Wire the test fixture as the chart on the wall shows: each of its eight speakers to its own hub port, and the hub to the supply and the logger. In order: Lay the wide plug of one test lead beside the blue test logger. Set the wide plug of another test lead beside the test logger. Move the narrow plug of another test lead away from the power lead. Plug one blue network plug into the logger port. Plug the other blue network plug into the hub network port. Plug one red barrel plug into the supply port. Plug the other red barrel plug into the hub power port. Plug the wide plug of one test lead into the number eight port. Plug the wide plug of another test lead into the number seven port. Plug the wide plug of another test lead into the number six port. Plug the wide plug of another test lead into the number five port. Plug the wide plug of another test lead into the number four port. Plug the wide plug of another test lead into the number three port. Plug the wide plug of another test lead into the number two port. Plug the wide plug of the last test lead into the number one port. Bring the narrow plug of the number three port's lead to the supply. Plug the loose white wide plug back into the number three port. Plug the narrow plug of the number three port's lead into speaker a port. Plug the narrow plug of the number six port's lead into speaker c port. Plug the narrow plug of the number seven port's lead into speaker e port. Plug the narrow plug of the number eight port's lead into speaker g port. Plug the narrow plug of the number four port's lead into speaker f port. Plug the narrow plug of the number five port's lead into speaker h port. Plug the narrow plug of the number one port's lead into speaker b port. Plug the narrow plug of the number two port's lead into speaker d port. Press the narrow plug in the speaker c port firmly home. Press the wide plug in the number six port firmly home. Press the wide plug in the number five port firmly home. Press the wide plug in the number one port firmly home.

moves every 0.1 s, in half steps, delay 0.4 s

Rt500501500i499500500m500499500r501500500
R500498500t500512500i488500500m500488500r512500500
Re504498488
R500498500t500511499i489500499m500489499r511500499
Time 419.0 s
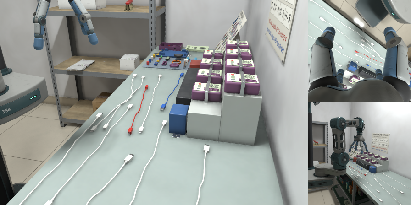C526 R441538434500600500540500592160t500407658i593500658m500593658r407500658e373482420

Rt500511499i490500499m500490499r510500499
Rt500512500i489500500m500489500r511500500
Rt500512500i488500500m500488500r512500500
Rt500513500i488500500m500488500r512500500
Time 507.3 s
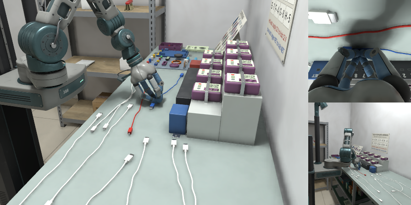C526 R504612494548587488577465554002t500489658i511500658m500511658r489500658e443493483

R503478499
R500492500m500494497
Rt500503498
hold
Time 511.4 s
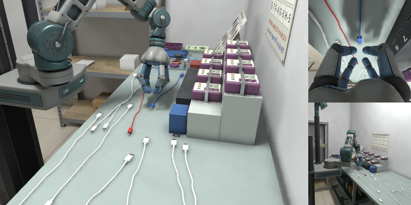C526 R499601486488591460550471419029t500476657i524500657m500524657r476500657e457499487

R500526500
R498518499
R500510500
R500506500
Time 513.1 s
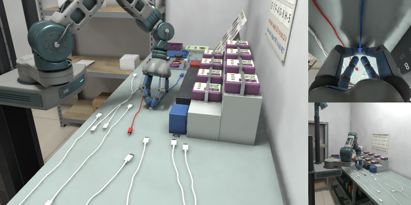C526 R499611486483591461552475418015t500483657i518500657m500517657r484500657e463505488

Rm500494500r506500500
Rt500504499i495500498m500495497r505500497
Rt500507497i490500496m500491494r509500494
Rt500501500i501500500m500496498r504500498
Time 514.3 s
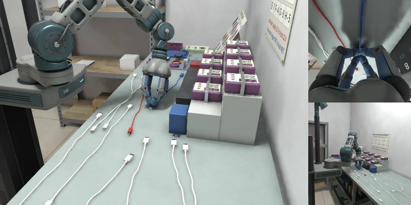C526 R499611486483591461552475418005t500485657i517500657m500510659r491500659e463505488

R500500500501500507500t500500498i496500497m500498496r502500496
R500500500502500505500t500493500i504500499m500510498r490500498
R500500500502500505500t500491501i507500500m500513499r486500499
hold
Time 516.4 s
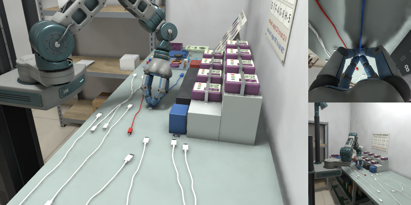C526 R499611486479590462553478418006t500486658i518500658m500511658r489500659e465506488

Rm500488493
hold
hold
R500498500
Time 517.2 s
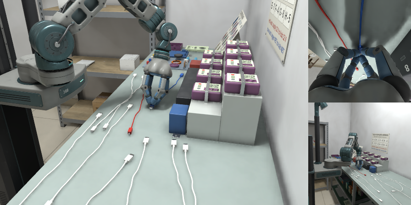C526 R499611486479590462553478418002t500488658i519500658m500509657r490500657e465505488

R493464487500490500500
R489470474499480497500
R483478462499472497500
R479482458499466497500
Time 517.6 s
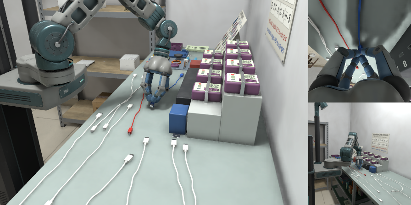C526 R499607486479590462554478419002t500489657i519500658m500509657r490500657e462502487

R478486455500464496500
R477488452498464495500
R475490451498464495500
R477490452500462496500
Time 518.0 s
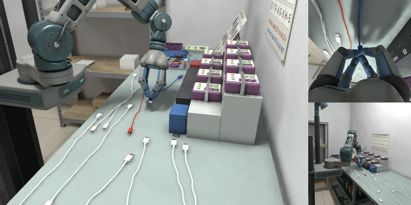C526 R496601479487590459566477428001t500489657i519500658m500509657r490500657e455496482

R477488452502462496500
R477488452502464496500
R479490453500464496500
R481488454502464496500
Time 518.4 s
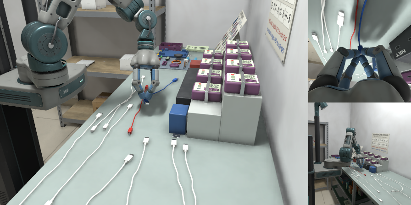C526 R492599471500590457580474446001t500489657i519500658m500509657r490500657e446492477

R485486454504464497500e438488450
R502480461504464500500
R520474470507464504500
R537470481510466507500
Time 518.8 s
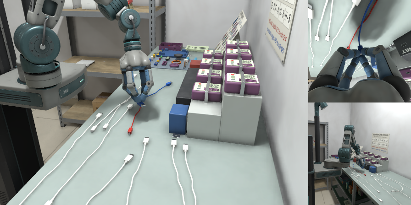C526 R488597459516591461592472473001t500489657i519500658m500509657r490500657e431485465

R542472488510466507500
R539476493509466509500
R535482493510466512500
R532484494510466512500
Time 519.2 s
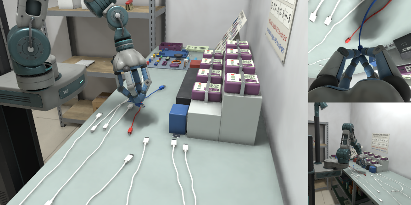C526 R490592452525592471596473497001t500489657i519500658m500509657r490500657e423484457

R534486495508466511500
R539488495507466513500
R543492495507466513500
R547502492505470512500
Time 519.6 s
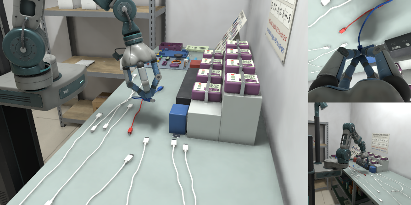C526 R498587451523596484596480520001t500489657i519500658m500509657r490500657e424484453

R547512491503476508500
R543522491502484505500
R535528493501492503500
R523526494
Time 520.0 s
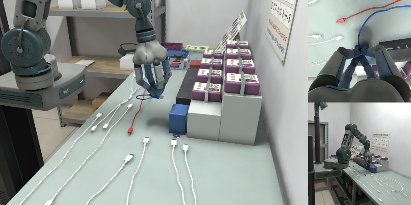C526 R506585450517598494589487543001t500489657i519500658m500509657r490500657e433487452

R515522497
R507516499
R502512501
R499508502
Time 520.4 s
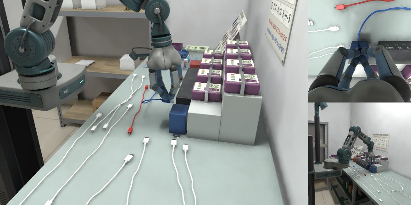C526 R514590448513599497585491552001t500489657i519500658m500509657r490500657e443491451

R500506500
hold
hold
hold
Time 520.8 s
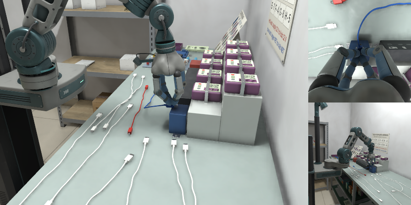C526 R516593448513599497585490552001t500489657i519500658m500509657r490500657e445492451

Rt500497500i502500500
hold
Rt500497500
Rt500497500i502500500m500489494
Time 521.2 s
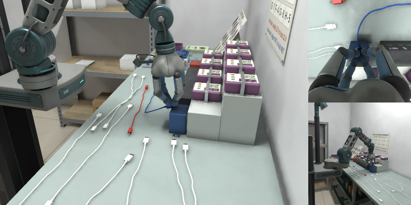C526 R516594448513599497585490552001t500489657i519500658m500509657r490500657e445492451

Rt500497500i502500500
Rt500497500i502500500
Rt500497500i502500500
Rt500497500i502500500
Rt500497500i502500500
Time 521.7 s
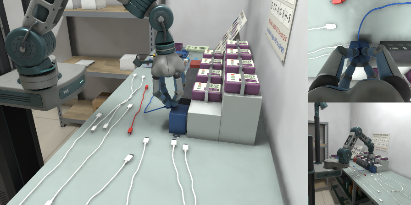C526 R516594448513599497585490552006t500484657i520500658m500509657r490500657e445492451

Rt500497500i502500500
Rt500497500i502500500
Rt500496500i502500500
Rt500496500i502500500
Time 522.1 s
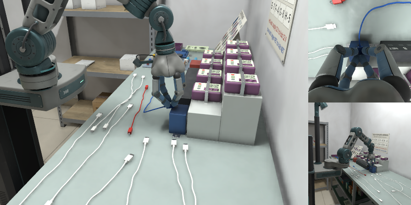C526 R516594448513599497585490552009t500481657i522500658m500509657r490500657e445492451

R497500501498498495500t500495501i502500500
R497502501497498487500i502500500
R495502502495500479500i502500500
R493502501494502472500t500499500i502500500
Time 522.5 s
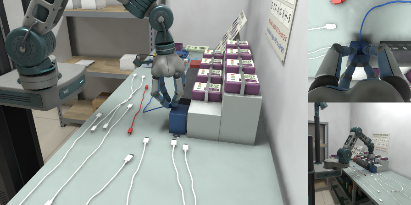C526 R516594448513599497585490552014t500476657i525500658m500509657r490500657e445492451

R490504502492500467500i502500500
R491504500491500464500i502500500
R493504501491500464500i502500500
R495504502492500467500i502500500
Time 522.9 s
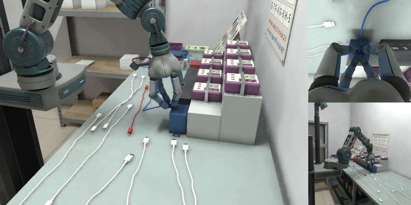C526 R515594448524597494583482552018t500472658i527500658m500509657r490500657e441490452

R495504502492500476500i502500500
R497502501495500484500i502500500
Ri502500500
hold
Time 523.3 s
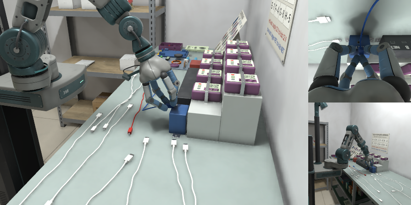C526 R514595448548587488576465554018t500472658i529500658m500509657r490500657e433488453

hold
Rt500506500i494500500m500496501r504500501
Rm500497501r503500501
Rt500506500i494500500
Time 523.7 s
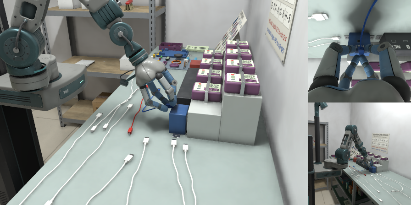C526 R514595448557581486572459555018t500472658i532500658m500509657r490500657e431488454

Rt500506499i493500499
Rt500506500i493500500m500496498
Rt500503500i499500500
Rt500505497i490500495m500487493r513500493
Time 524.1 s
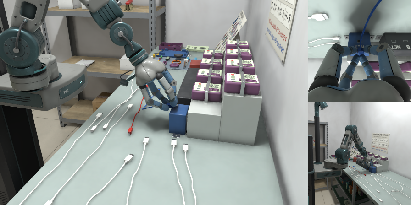C526 R514595448557581486572459555013t500478658i527500658m500510659r489500660e431488454

Rt500494499i496500498m500501500r499500500
Rt500494498i494500497m500501500r499500500
Rt500495498i494500497
Rt500492500i494500498m500499500
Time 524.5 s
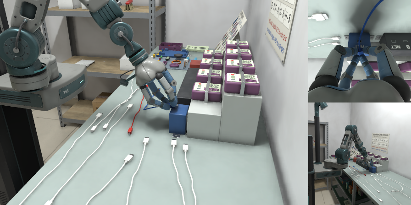C526 R514595448557581486572459555009t500482658i524500658m500510659r490500659e431488454

Rt500492502
Rt500495504i499500501
Rt500502502i502500502
Rt500505500i504500502
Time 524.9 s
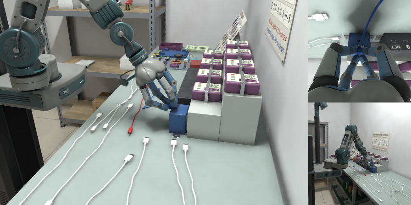C526 R514595448557581486573459555019t500474656i520500656m500512660r488500660e431488454

Rt500505499
Rt500504499
hold
Ri501500500
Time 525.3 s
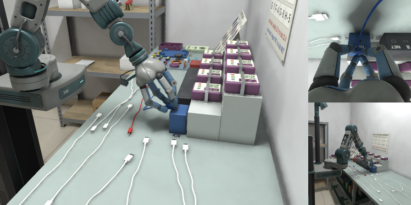C526 R514595448557581486573459555021t500471659i520500657m500512660r487500660e431488454

hold
Rt500506500i494500500m500494498r507500498
Ri494500500
Rt500503498i497500498m500492496r508500496
